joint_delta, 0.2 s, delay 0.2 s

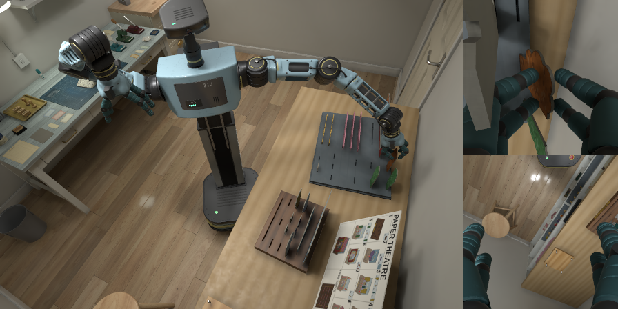R joints -21 146 64 81 -37 115 136, 367 -184 630, 0 0 -100, 0 100 0, 112, tips 19 -66 131, 19 66 131, -19 66 131, -19 -66 131. L joints 81 87 -116 49 -77 45 31, 327 790 128, 14 33 -93, 37 86 36, 15, tips 19 21 131, 19 -10 131, -19 -10 131, -19 21 131. Torso joints 830. Base. Camera 998 146 1162, -61 -5 -79, 8 99 -13

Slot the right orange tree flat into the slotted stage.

Ri500500500m500500500 L494497497498506493500499t500500499i500499500m500500500r500499500 B500500500
